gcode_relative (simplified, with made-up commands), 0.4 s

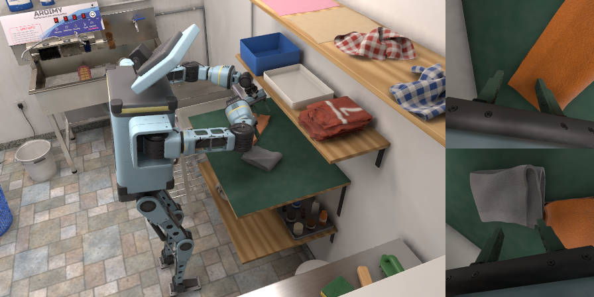R 484 -25 966, 33 -27 -91, -65 64 -42, 58. L 634 208 945, 35 -33 -88, -84 30 -45, 56. Base. Camera -31 -1358 2092, 20 75 -64, 95 -30 -5

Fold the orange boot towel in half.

T1 G91 G1 X10.2 Y-31.6 Z4.3 A6.6 B1.1 C-1.2 S58.2
T2 G91 G1 X-2.4 Y9.8 Z1.6 A-3.5 B5.5 C12.6 S60.4
